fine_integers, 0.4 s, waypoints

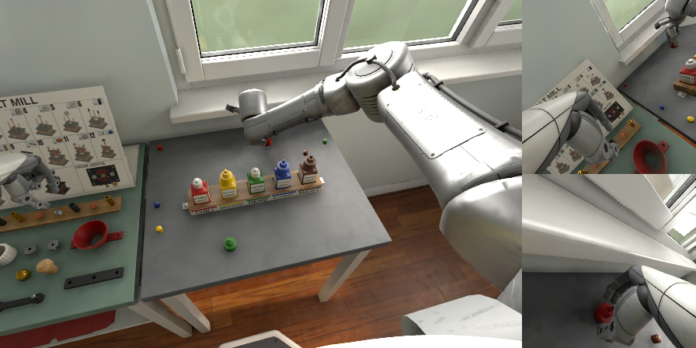R 782 -192 27, 0 0 -100, 70 -71 0, 43, tips 14 21 134, 26 80 135, 7 81 135, -11 44 72. L 538 362 191, 0 0 -100, -98 21 0, 13, tips 15 -30 134, 17 -71 135, 7 -47 81, -11 -44 72. Base. Head -13 51. Camera 130 -16 657, 61 -14 -78, -23 -97 0
78184,-19166,2723,-29026,-11940,8,4347,1372,2088,13383,2576,8033,13526,654,8077,13507,-1071,4373,7165,53833,36242,19149,19752,-24429,25,1265,1520,-3025,13437,1653,-7101,13533,702,-4718,8058,-1068,-4378,7165,0,0,0,-2285,8904

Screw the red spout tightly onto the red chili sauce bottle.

78155,-19112,1866,-29036,-11947,-20,3273,1422,2641,13333,2525,7779,13476,651,7708,13521,-1071,4373,7070,53812,36246,19153,19752,-24429,35,1297,1532,-3002,13440,1604,-7093,13555,698,-4710,8058,-1066,-4378,7175,-4,-11,2,-2281,8904
